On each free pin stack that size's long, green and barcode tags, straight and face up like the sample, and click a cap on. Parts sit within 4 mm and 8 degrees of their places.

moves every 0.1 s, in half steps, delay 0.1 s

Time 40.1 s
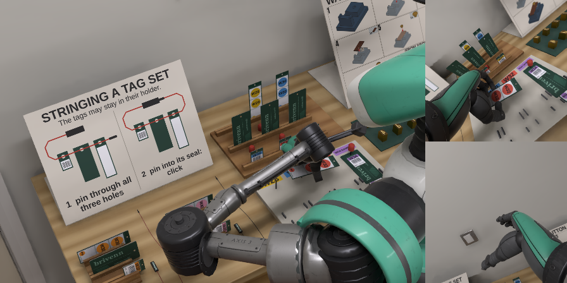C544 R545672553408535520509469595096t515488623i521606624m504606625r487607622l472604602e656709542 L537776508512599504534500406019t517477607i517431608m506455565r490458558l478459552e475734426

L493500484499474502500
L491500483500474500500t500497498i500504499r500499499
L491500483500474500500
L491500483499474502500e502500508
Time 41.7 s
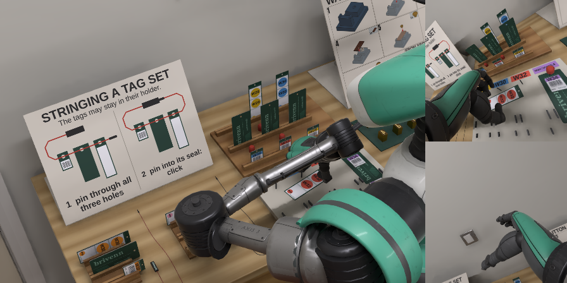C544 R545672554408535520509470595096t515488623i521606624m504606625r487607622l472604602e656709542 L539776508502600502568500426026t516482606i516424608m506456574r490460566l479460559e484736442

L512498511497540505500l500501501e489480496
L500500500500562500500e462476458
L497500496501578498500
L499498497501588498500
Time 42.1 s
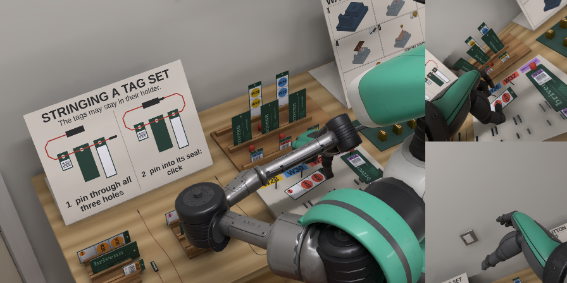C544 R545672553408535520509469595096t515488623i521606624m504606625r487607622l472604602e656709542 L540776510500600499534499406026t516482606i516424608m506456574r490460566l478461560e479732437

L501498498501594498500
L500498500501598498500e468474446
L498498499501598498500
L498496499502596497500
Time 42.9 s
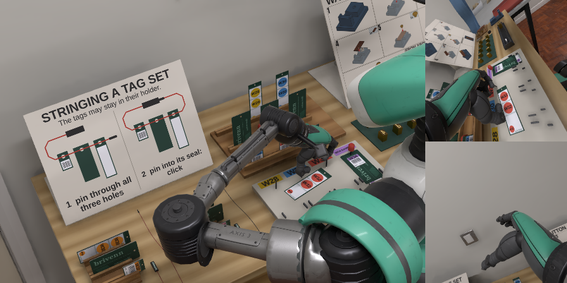C544 R545672553408535520509469595096t515488623i521606624m504606625r487607622l472604602e656709542 L540776510499600500414499449026t516482606i516424608m506456574r490460566l478461560e475728429

L500498500501598498500
L500500500498594499500
L500500500500590500500e544498568
L500498500500586500500
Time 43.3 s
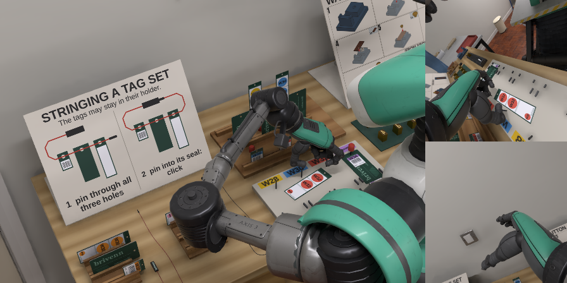C544 R545672554408535520509469595096t515488623i521606624m504606625r487607622l472604602e656709542 L540776510500600500401500514026t516482606i516424608m506456574r490460566l478461560e482730442

L500498500500580500500
L500500500499570502500
L500500500499558502500e538484542
L502506501492540507500
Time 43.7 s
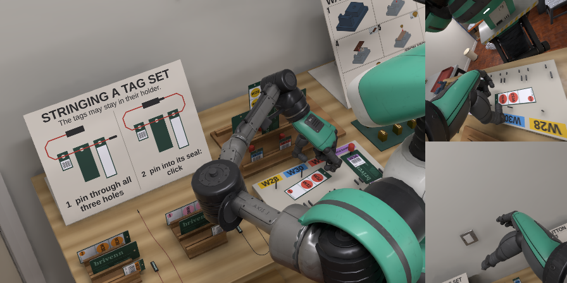C544 R545672554408535520509469595096t515488623i521606624m504606625r487607622l472604602e656709542 L541776510501600500421501561026t516482606i516424608m506456574r490460566l478461560e491728453

L503516502484524516500e545472546
L503516502484512516500e538474535
L499506502492504510500
hold
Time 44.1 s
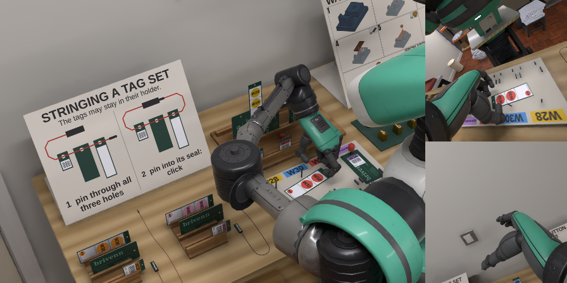C544 R546672554408535520509470595096t515488623i521606624m504606625r487607622l472604602e656709542 L541778510492599491429500570026t516482606i516424608m506456574r490460566l478461560e498724459

hold
L501498498500500500500
hold
L502500501500502500500
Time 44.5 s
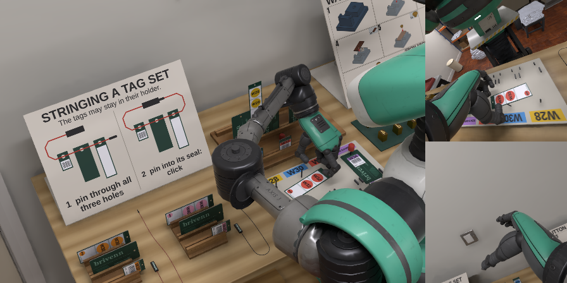C544 R545672553408535520509469595096t515488623i521606624m504606625r487607622l472604602e656709541 L541778510492599491429500570026t516482606i516424608m506456574r490460566l478461560e498724459

L501504498499510502500
L500510496498518503500
L500518496498518503500
L501524498501514503500
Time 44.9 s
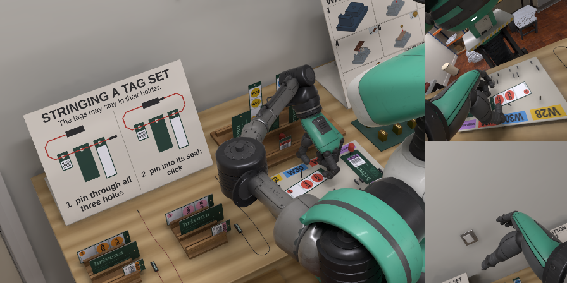C544 R545672554408535520509469595096t515488623i521606624m504606625r487607622l472604602e656709542 L540780510489599491436500577026t516482606i516424608m506456574r490460566l478461560e501724461

L501528498
L500528500500504500500
L500522500
L500516500
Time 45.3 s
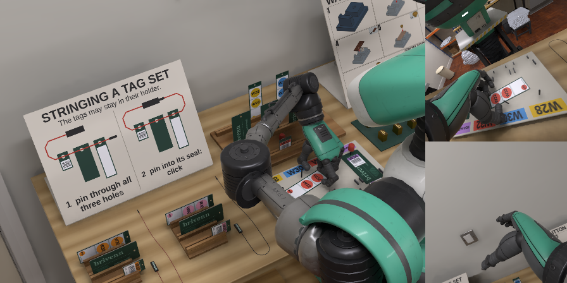C544 R545672554408535520509469595096t515488623i521606624m504606625r487607622l472604602e656709542 L541785509488599491439500579026t516482606i516424608m506456574r490460566l478461560e502727461

L500510500
L500506500
hold
L501502498
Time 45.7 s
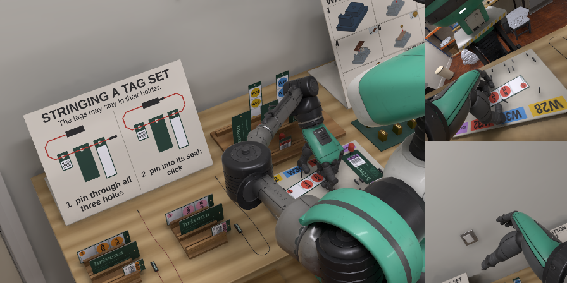C544 R545672553408535520509469595096t515488623i521606624m504606625r487607622l472604602e656709542 L541787509488599492439500579026t516482606i516425608m506456574r490460566l478461560e502728461

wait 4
L500502500
hold
hold
L500504500
hold
Lt501500500
L500502500
hold
hold
Lt500500501
hold
L500504500
hold
hold
L500502500
hold
hold
L500504500
Lt499501501
hold
hold
Lt500497500i500504500
Lt500495500i500505500
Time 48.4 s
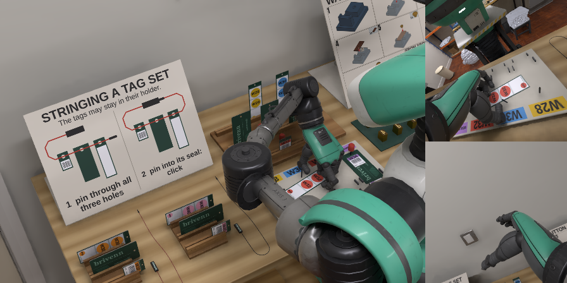C544 R545672553408535520509469595096t515488623i521606624m504606625r487607622l472604602e656709542 L541787510488599492439499579026t517481607i516425607m506456574r490460566l478461560e503728461

hold
L501502498i500505500
hold
Lt500503500i500501500
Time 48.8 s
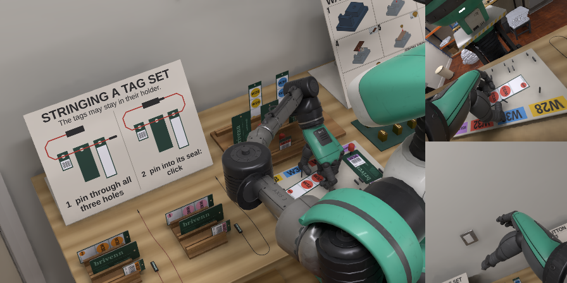C544 R545672553408535520509469595096t515488623i521606624m504606625r487607622l472604602e656709542 L541787509488599492439499579020t517478607i517430608m506456574r490460566l478461560e502728461

L498504499t500500499i501502499m500500499r500500499l500500499
Lt500498499i501503499m500500497r500500497l501500497
Li501504499
Lt500497500i500504499m500500497r500500497l501499497
Lm500500497r500500497l501499497
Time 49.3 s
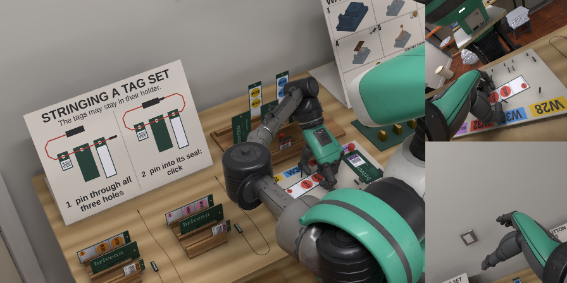C544 R545672553408535520509469595096t515488623i521606624m504606625r487607622l472604602e656709542 L541787509488599492439499579020t517478606i517430607m506456572r490460563l479461557e502728461

Lm500500497
Lm500500497r500500497l500500498
hold
Lm500500497r500499498l500499498
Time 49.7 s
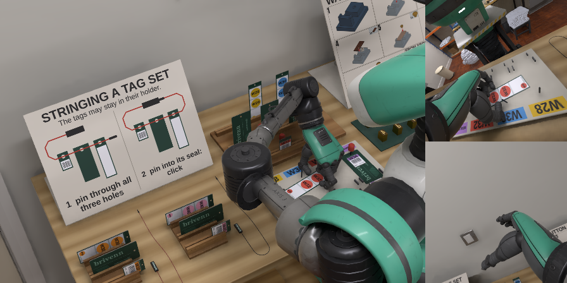C544 R545672553408535520509469595096t515488623i521606624m504606625r487607622l472604602e656709542 L541787509488599492439499579020t517478606i517430607m506456568r490460560l479460554e502728461

L500500500
L500492500t500499499l500499499
L500486500500498500500i500504499r499499499
L501482498500496500500t500499499m500500501r499499500l500500501
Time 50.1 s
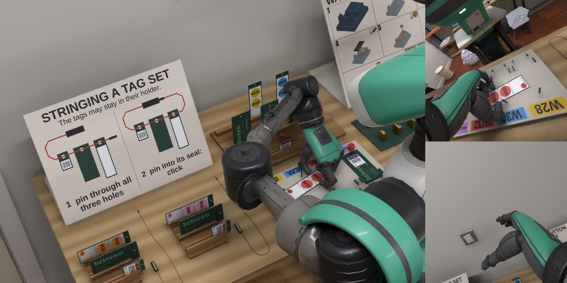C544 R545672554408535520509470595096t515488623i521606624m504606625r487607622l472604602e656709542 L541786510488599492438499579020t517478606i517430608m506456565r490459558l479459552e502727461

L502486497500494500500
L502490497500490500500r500500501
L505494496500482500500m500500501l500500501
L508496493500472500500i501503499r500500501
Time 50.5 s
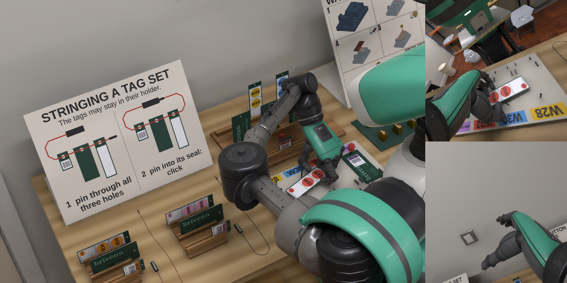C544 R545672553408535520509469595096t515488623i521606624m504606625r487607622l472604602e656709542 L541784509489599491432499574020t517478606i517430608m506456566r490458559l478459553e500727460

L509496491500466500500m500500501
L512496491500464500500
L511496492500462500500i500503499e471502477
L511496492501462498500l501501501e470500476
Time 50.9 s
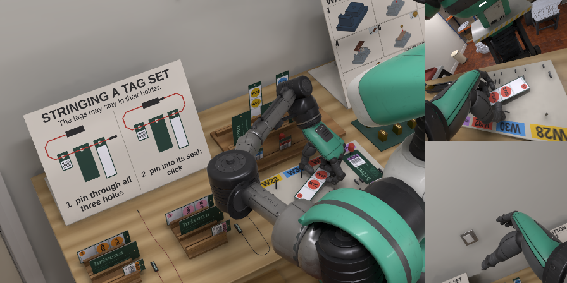C544 R545672553408535520509469595096t515488623i521606624m504606625r487607622l472604602e656709542 L544783507491599488416499554020t517478606i517430608m506456567r490458560l478459554e495728455

L512496495501462498500
L512496495501462498500
L512498495502462501500
L513496498503462499500
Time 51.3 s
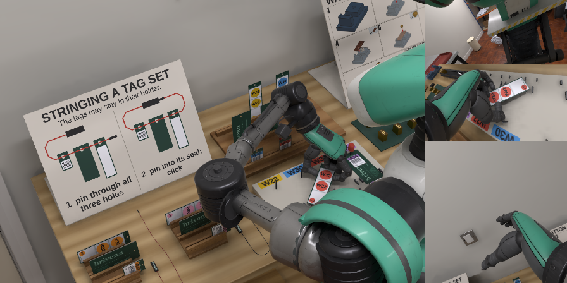C544 R545672554408535520509469595096t515488623i521606624m504606625r487607622l472604602e656709542 L546782506494599487404498529020t517478606i517430608m506456567r490458560l479460555e489729450

L513494501503462499500
L513494501503462499500
L515494502503464499500e479494479
L514492503503464499500e481490480
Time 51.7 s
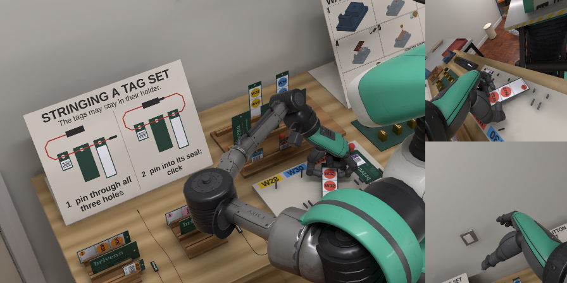C544 R545672554408535520509469595096t515488623i521606624m504606625r487607622l472604602e656709542 L549781507498599488400498502020t517478606i517430608m506456567r490458560l479460555e485729445

L512492507503462499500e483490481
L512490507503462499500
L512490507503462499500
L511488509503464499500
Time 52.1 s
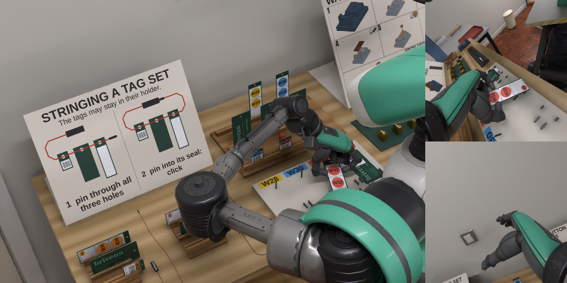C544 R545672553408535520509469595096t515488623i521606624m504606625r487607622l472604602e656709542 L552779508501599490403498475020t517478606i517430608m506456567r490458560l479460555e481727441

L509488509503468499500
L506490510503474499500
L501492510501480498500
L497496514500486500500
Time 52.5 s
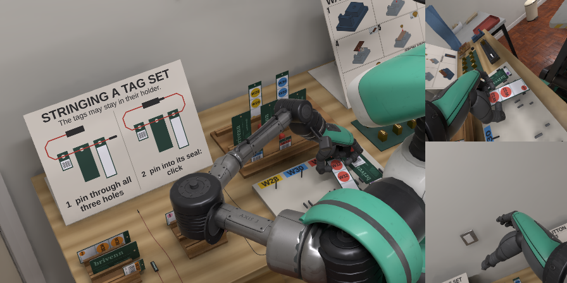C544 R545672553408535520509469595096t515488623i521606624m504606625r487607622l472604602e656709542 L553778510503600491410499456020t517478606i517430608m506456567r490458560l479460555e480726439

L495498518500490500500
hold
hold
hold
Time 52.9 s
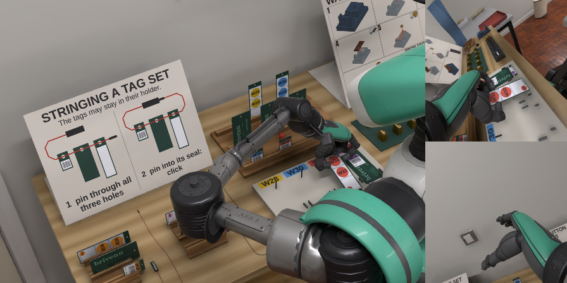C544 R545672554408535520509470595096t515488623i521606624m504606625r487607622l472604602e656709542 L553777513504600491412499452020t517478606i517430608m506456567r490458560l479460555e480725440

L496506503502498501500
L495514504
L496516503500498500500
L499514502
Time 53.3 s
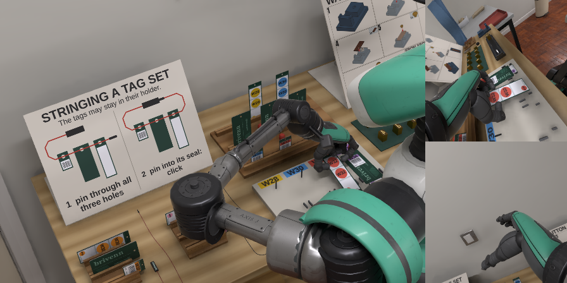C544 R545672553408535520509469595096t515488623i521606624m504606625r487607622l472604602e656709542 L552780513504600492413499451020t517478606i517430608m506456567r490458560l479460555e480726440

L499514502
L500512500e502500501
L501512498e500498500
L500510500
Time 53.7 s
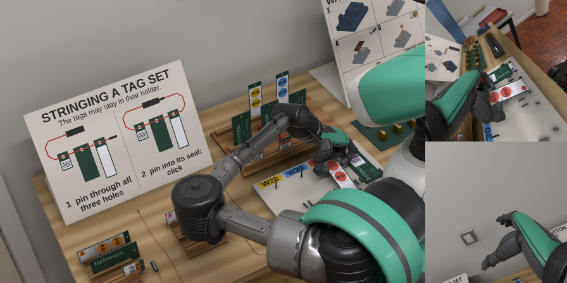C544 R545672554408535520509469595096t515488623i521606624m504606625r487607622l472604602e656709542 L552782514504600492413499451020t517478606i517430608m506456567r490458560l479460555e480727440

L500508500
hold
hold
hold
L500504500
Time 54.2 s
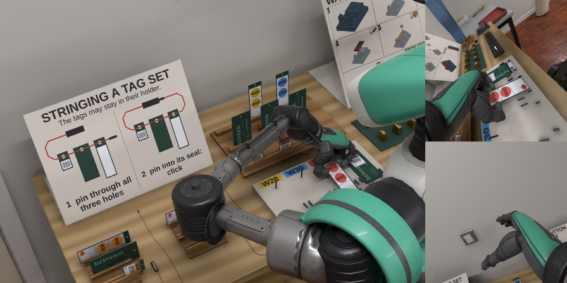C544 R545672554408535520509469595096t515488623i521606624m504606625r487607622l472604602e656709542 L552783514504600492413499451020t517478606i517430608m506456567r490458560l479460555e480727440

L500508500
L501512498
L501510498t499500500
L501506498t499500500i500501500
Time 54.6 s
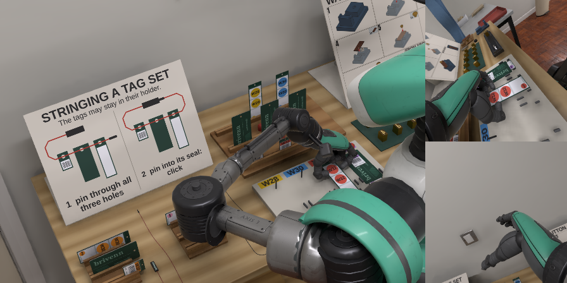C544 R545672554408535520509469595096t515488623i521606624m504606625r487607622l472604602e656709542 L552786513504600492413499451020t517478606i517430608m506456567r490458560l479460555e481728440

Lt500501500i500499500
L500500500t500501500i500498500
Lt500502500i499497500
Lt499505501i499493500m500500503r500500502l500500502
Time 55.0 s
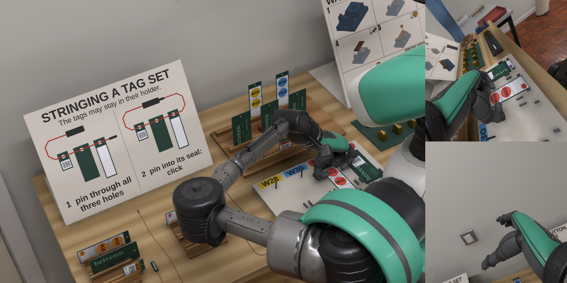C544 R545672554408535520509469595096t515488623i521606624m504606625r487607622l472604602e656709542 L552786513504600492413499451022t517480607i517429608m506456567r490458560l479460555e481729440

Lt499504500m500500505l500500503
Lt500502500m500500505
L500496500m500500504r500500502
L498482499r500500502l500500502
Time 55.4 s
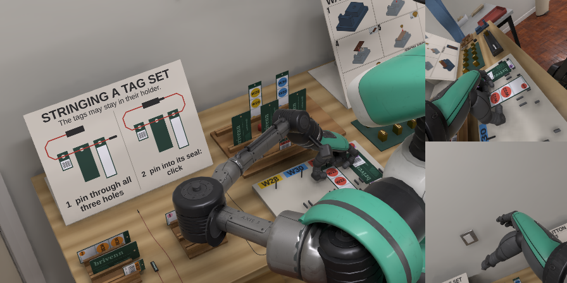C544 R545672553408535520509469595096t515488623i521606624m504606625r487607622l472604602e656709542 L552786513504600492413499451029t516483607i516423608m506456573r490458562l478460558e481728440

L498466499r500500502
L499452502
L499444506r500501501l501501501
L494434515r500501501e500468509
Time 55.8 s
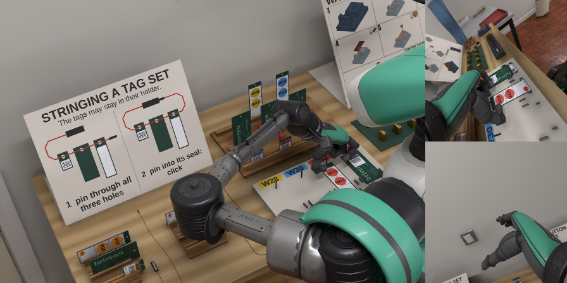C544 R545672553408535520509469595096t515488623i521606624m504606625r487607622l472604602e656709542 L552777514504600492413499451029t516483607i516423608m506456574r490458564l478461559e480725440

L487428523e502464513
L486432524r500501501e505468512
L489444519e506476510
L494468510
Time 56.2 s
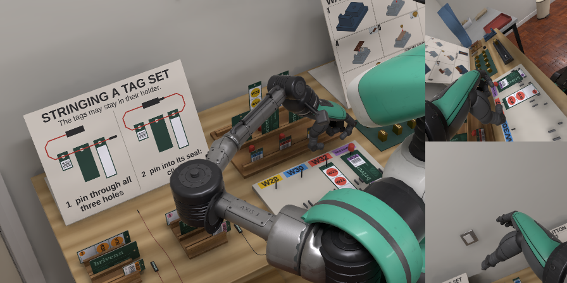C544 R545672554408535520509469595096t515488623i521606624m504606625r487607622l472604602e656709542 L549763518504600492413499451029t516483607i516423608m506456574r490460566l479461560e481718442

hold
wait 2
Lt500501501i500500502
Lt501505508i499494510
Lt501514515i498483516
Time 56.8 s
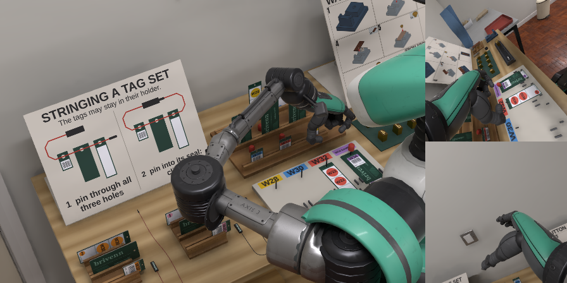C544 R545672554408535520509469595096t515488623i521606624m504606625r487607622l472604602e656709542 L549762519504600492413499451029t516484608i516422609m506456574r490460566l479461560e481718443

Lt498523515i499478513
Lt499523508i501483506
Lt499514502i501490500
Lt500506499i501496499
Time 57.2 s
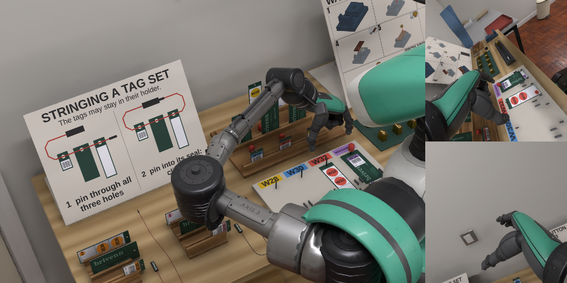C544 R545672554408535520509469595096t515488623i521606624m504606625r487607622l472604602e656709542 L549762519504600492413499451067t516509624i515397625m506456574r490460566l479461560e481718443

hold
Lt499501500
L495494504499494497500t499492501i500505501
L486484513497482496500t500488501i500511501
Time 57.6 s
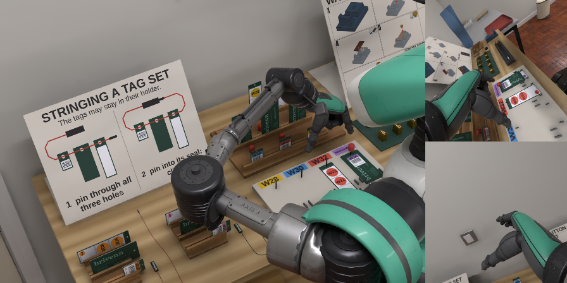C544 R545672554408535520509469595096t515488623i521606624m504606625r487607622l472604602e656709542 L549762519504600492413499451070t515512623i515397625m506456574r490460566l479461560e481718442

L478474522497472494500t500486501i500512500
L473466528497466494500
L469464531498462492500i500508499
L466466532498460492500t500497498i500511500
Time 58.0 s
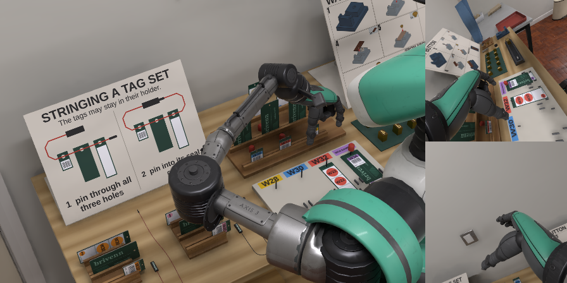C544 R545672554408535520509469595096t515488623i521606624m504606625r487607622l472604602e656709542 L544756524510599491425502434048t515496625i515410625m506456574r490460566l479461560e479715441

L466470532498460492500t500492499i500513500e492476489
L466472532495462493500t500489500i500512500
L464476532495462493500t500488500i500512500
L462478536498460492500t500489500i500511500
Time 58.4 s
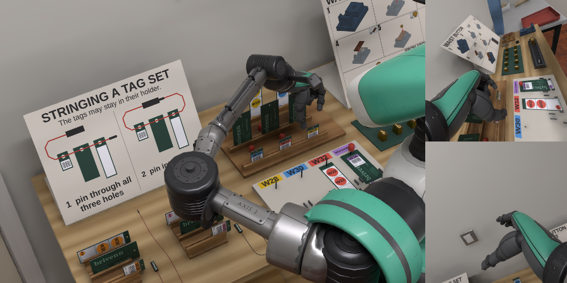C544 R545672553408535520509469595096t515488623i521606624m504606625r487607622l472604602e656709542 L538750530519598492447503416032t515488624i515426625m506456574r490460566l479461560e478711439

L462482536498460492500t500491500i500510500
L459484537497462494500t500491500i500505500
L456488537497462494500t500490500i500503500e504480505
L454494541498462492500t500497499i500506499e504482505
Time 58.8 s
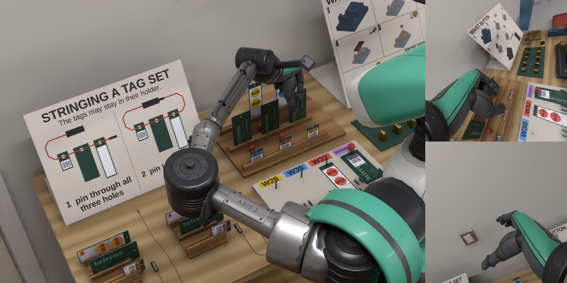C544 R545672553408535520509469595096t515488623i521606624m504606625r487607622l472604602e656709542 L529746538526597496473503404015t515476624i516436625m506456574r490460566l479461560e479708439

L454498541498460492500t501484495i503520493m500500498r500500498l500499498
L452500542497460494500t500497500i499500500m500500501r500500501l500499500
L451500543497462494500t501492498i501505498m500500499r500500499l500500499
L451502543497462494500t501483494i502512494m500500497r500499498l500500498
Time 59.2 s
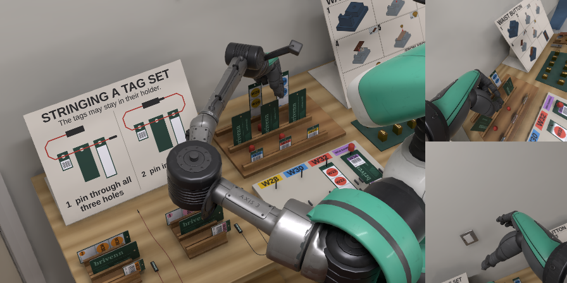C544 R545672554408535520509469595096t515488623i521606624m504606625r487607622l472604602e656709542 L519746547532595502501502400000t516466623i517445623m506456574r490460565l479460559e480706441

L452502542498460492500t499503501i499496501m500500501r500500501l500501500
L452500544498460492500t499508503i498488504m500500502l500500501
L451504543497462494500m500500502r500500502e520492525
L453508543497462494500e524490527
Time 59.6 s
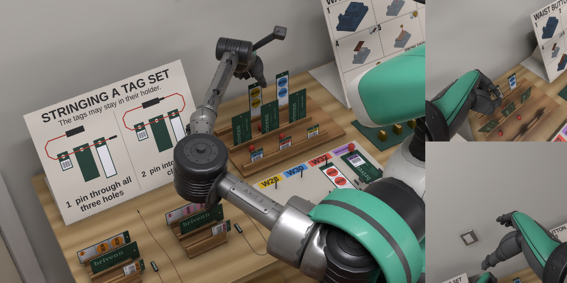C544 R545672553408535520509469595096t515488623i521606624m504606625r487607622l472604602e656709542 L509746557536593509529498404003t515467623i516441625m506456574r490460566l478461559e484705446

L459520537498466495500
L472536526497476496500
L484538512499486497500
L494520506
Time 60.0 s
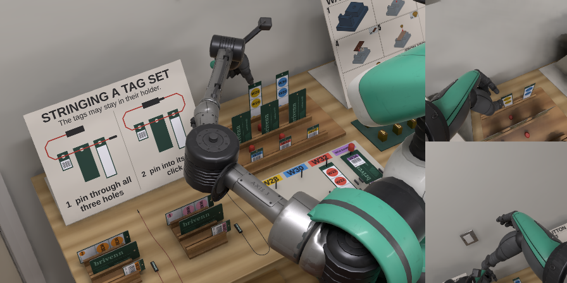C544 R545672554408535520509469595096t515488623i521606624m504606625r487607622l472604602e656709542 L502752563538591514548494412007t515469624i515438625m506456574r490460566l478461559e487707450

L497504501
hold
hold
hold
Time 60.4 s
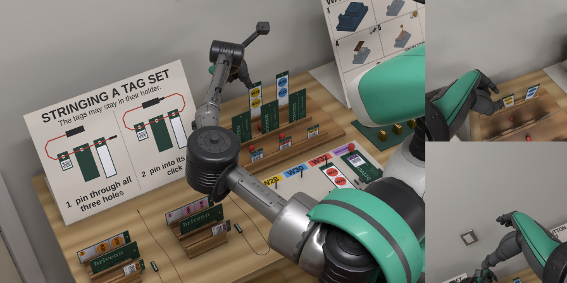C544 R545672553408535520509469595096t515488623i521606624m504606625r487607622l472604602e656709542 L501753564538591516549495413007t515469624i515438625m506456574r490460566l478461559e487707450

L506514501500502500500
L511526504t500497500i500503500
L514532503t500495500i501505500
L511526504
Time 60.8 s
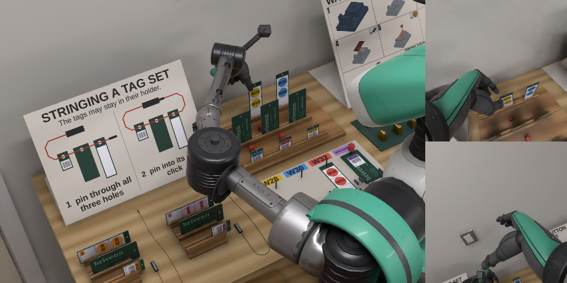C544 R545672553408535520509469595096t515488623i521606624m504606625r487607622l472604602e656709542 L503757564538591515548495413005t515468624i515439626m506456574r490460566l478461559e487709451

L508516502t500496500i501505500
Lt500496500i500505500
Lt500496500i500505500
Lt500496500i501505500
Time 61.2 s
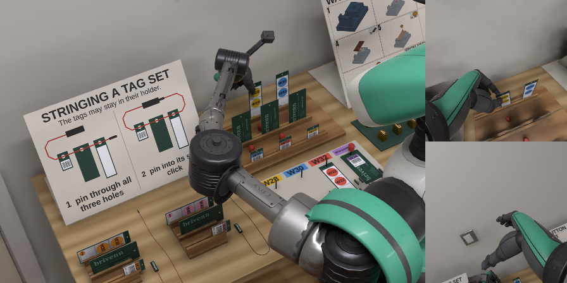C544 R545672554408535520509469595096t515488623i521606624m504606625r487607622l472604602e656709542 L504760565538591515548495413000t515463624i516445626m506456574r490460566l478461559e488710451

Lt500496500i501503500
Lt500499499i500502499
Lt500495498i500506498m500500499r500500499l501500499
Lt500493497i501508497m500500497r500500497l501500497
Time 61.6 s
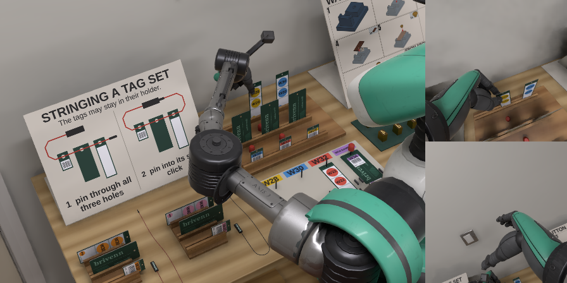C544 R545672553408535520509469595096t515488623i521606624m504606625r487607622l472604602e656709542 L504759565538591515548495413000t515461624i517449626m506456574r490460566l478461559e488710451

L500494500t501490497
L500466500498500499500i501506498m500500497r500500497
L499434502497500498500m500500497r500500497l500500498e509464505
L500410504488496498500m500500497l500500498
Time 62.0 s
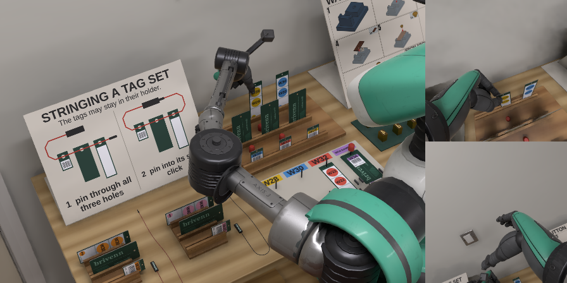C544 R545672554408535520509470595096t515488623i521606624m504606625r487607622l472604602e656709542 L504755565538591515548494413000t515462624i517451625m506456570r490460563l479461556e488707451

L498402503478492495500i501505498m500500497r500500497l500499498
L500406500470490492500
L503418490466490490500m500500497r500499498l500499498
L509444468466490490500
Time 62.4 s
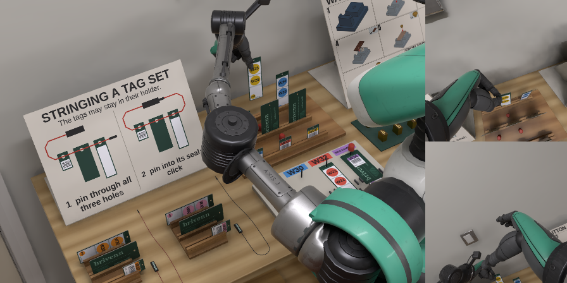C544 R545672553408535520509469595096t515488623i521606624m504606625r487607622l472604602e656709542 L504736564542591502552478418000t515462624i517451625m506456567r490460560l479460554e501698460

L510470446466488490500
L509496427466488490500m500499499r500499498l500499499
L511514415465488489500
L512522408465490489500e451492461
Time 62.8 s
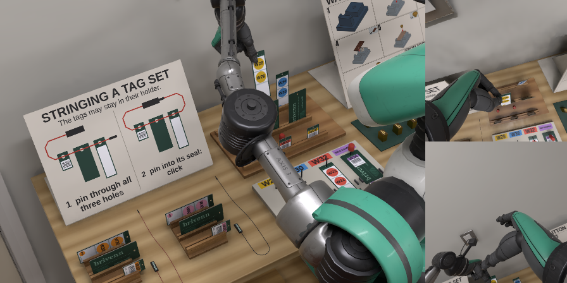C544 R545672554408535520509469595096t515488623i521606624m504606625r487607622l472604602e656709542 L507731552549586485556455430000t515462624i517451625m506456565r490458558l478459552e499695457

L513526407464490491500
L514532405464488491500
L514540405465488489500
L513550407466490490500
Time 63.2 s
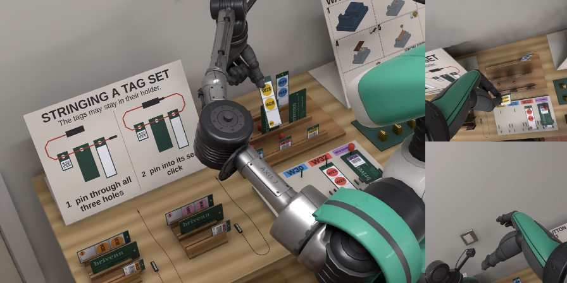C544 R545672554408535520509470595096t515488623i521606624m504606625r487607622l472604602e656709542 L510736532557576469558436449000t515462624i517451625m506455565r490458557l478459552e489695449

L511560410468492491500e461520462
L512570417471492491500t502489497i500504499e465524464
L512578424474492493500
L511586431476492494500
